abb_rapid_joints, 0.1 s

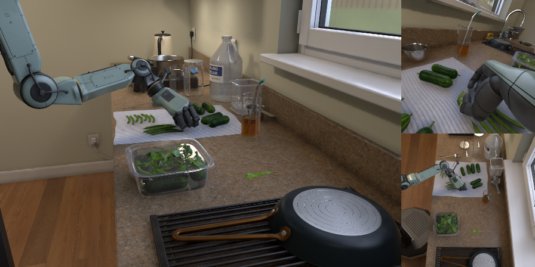R joints 19 4 94 -42 -77 101, 533 -297 919, 38 -20 -90, -33 -94 6, 9, tips 23 36 129, 24 75 131, 8 53 90, -14 48 80. Torso joints 790. Camera -433 -917 1330, 80 48 -36, 51 -86 0
MoveAbsJ [18.5,4.4,93.5,-42.1,-76.8,100.8], vmax, fine, tool0;
g_MoveTo 8.6;
Set_thumb [22.6,36.3,128.7];
Set_index [24.0,75.4,130.6];
Set_middle [7.8,52.7,89.7];
Set_ring [-13.7,48.2,79.6];
Set_torso [789.8];

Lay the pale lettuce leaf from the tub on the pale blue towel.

MoveAbsJ [18.5,4.4,94.8,-41.9,-77.8,99.9], vmax, fine, tool0;
g_MoveTo 23.0;
Set_thumb [22.6,26.3,128.7];
Set_index [22.0,87.4,130.6];
Set_middle [7.8,52.8,90.1];
Set_ring [-13.7,48.5,80.3];
